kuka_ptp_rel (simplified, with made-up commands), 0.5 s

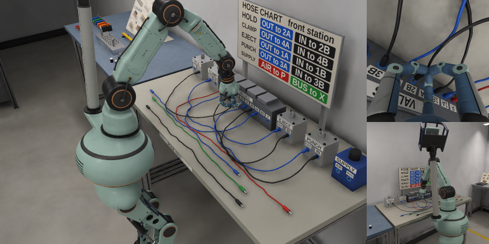R joints 8 27 110 8 27 -115, 489 -63 43, 17 2 -99, -17 99 -1, 0, tips 0 -8 133, 7 5 131, -5 5 133. Torso joints 291. Base. Camera -400 -1325 1004, 37 74 -56, 87 -48 -7

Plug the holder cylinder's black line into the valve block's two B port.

PTP_REL {A1 -0.25, A2 1.22, A3 -1.73, A4 0.32, A5 0.16, A6 0.29}
GRIP(25.0)
